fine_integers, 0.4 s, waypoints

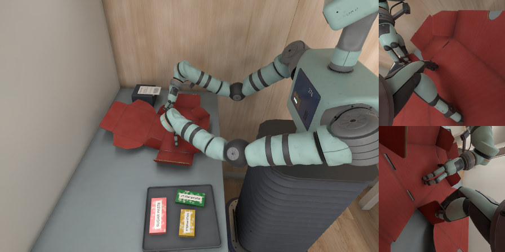R 587 -236 64, 44 -3 -90, 6 100 0, 0, tips 11 34 104, 15 44 105, 2 44 105. L 527 -106 3, 0 1 -100, -8 100 1, 81, tips 13 22 96, 19 -104 95, 4 -106 93. Base. Camera 440 638 720, 3 -75 -66, -100 -6 2
58747,-23592,6430,792,26828,-253,0,1086,3375,10425,1474,4377,10467,179,4385,10529,52712,-10572,273,-1242,31373,218,8060,1333,2240,9603,1931,-10383,9483,418,-10631,9272,0,0,0

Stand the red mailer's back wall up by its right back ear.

54190,-23310,5487,707,26333,-197,4,1558,5742,9298,1671,2926,9761,361,3532,10117,52627,-10371,-726,-1268,31413,766,8060,1309,1540,10026,1769,-9671,9857,334,-10481,9459,-7,0,0
